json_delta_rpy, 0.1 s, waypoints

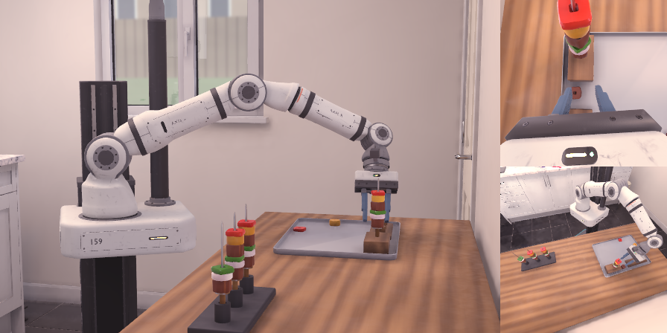R 284 664 73, 44 -19 -88, -37 -93 1, 44. Base. Camera 1973 -102 432, -96 25 -12, 25 97 0

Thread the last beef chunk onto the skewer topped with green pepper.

{"arm": {"position": {"x": 5.9, "y": 20.5, "z": -7.8}, "rotation": {"roll": -0.2, "pitch": -1.9, "yaw": 2.2}}, "base": {"forward": 0.3, "left": 0.0, "turn_left": 0.0}}
